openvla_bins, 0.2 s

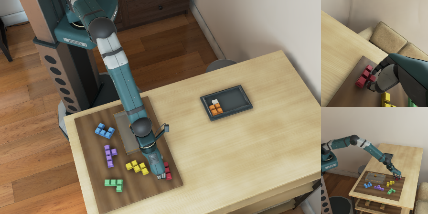R 5 249 1416, 15 43 89, 24 86 -45, 14, tips 15 26 124, 16 67 125, 6 43 75. Base. Camera 1372, -2 -51 -86

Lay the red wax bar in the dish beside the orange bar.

128 129 129 128 128 128 36 128 128 128 128 128 128 128 128 128 128 128 128
